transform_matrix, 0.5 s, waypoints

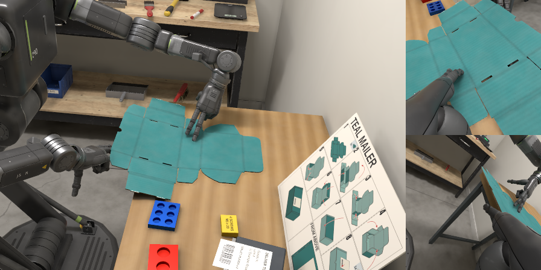R 241 -158 831, 7 16 -98, 40 90 18, 96, tips 17 -31 114, 27 145 96, 5 153 102, -10 37 59, -22 38 54. L 502 151 870, -38 32 -87, 11 95 30, 96, tips 17 31 114, 27 -143 97, 2 -163 88, -10 -38 59, -21 -37 54. Base. Camera 535 -1087 1637, 0 83 -56, 100 5 8
right matrix: -0.915 0.395 0.075 0.241 0.402 0.901 0.160 -0.158 -0.004 0.177 -0.984 0.831; gripper: 0.096; thumb: 0.017 -0.031 0.114; index: 0.027 0.145 0.096; middle: 0.005 0.153 0.102; ring: -0.010 0.037 0.059; little: -0.022 0.038 0.054
left matrix: -0.917 0.111 -0.382 0.502 -0.017 0.949 0.316 0.151 0.398 0.296 -0.868 0.870; gripper: 0.096; thumb: 0.017 0.031 0.114; index: 0.027 -0.143 0.097; middle: 0.002 -0.163 0.088; ring: -0.010 -0.038 0.059; little: -0.021 -0.037 0.054
base: 0.000 0.000 0.000

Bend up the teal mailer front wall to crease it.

right matrix: -0.916 0.395 0.072 0.301 0.402 0.902 0.161 -0.158 -0.002 0.176 -0.984 0.945; thumb: 0.017 -0.032 0.115; index: 0.027 0.145 0.094; middle: 0.003 0.162 0.090; little: -0.021 0.038 0.054
left matrix: -0.915 0.112 -0.389 0.500 -0.037 0.934 0.355 0.153 0.403 0.339 -0.850 0.865; thumb: 0.017 0.032 0.115; middle: 0.008 -0.148 0.108; ring: -0.010 -0.037 0.059; little: -0.020 -0.037 0.055
